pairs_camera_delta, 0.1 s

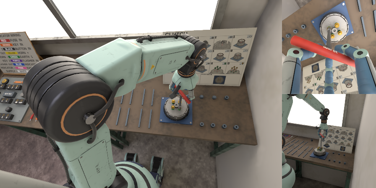R 183 -8 658, 18 47 87, -41 -76 50, 30, tips 0 -23 147, 18 12 146, -20 12 146. Base. Camera 810, -18 -47 -87

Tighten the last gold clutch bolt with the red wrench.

position x=-8 y=+4 z=+0 rotation rx=-3.2 ry=-9.0 rz=-17.0 grip=-1 thumb thumb_x=+0 thumb_y=+0 thumb_z=+0 index index_x=-2 index_y=+0 index_z=+0 middle middle_x=+0 middle_y=+0 middle_z=+0 | base forward=+0 left=+0 turn_left=+0.0
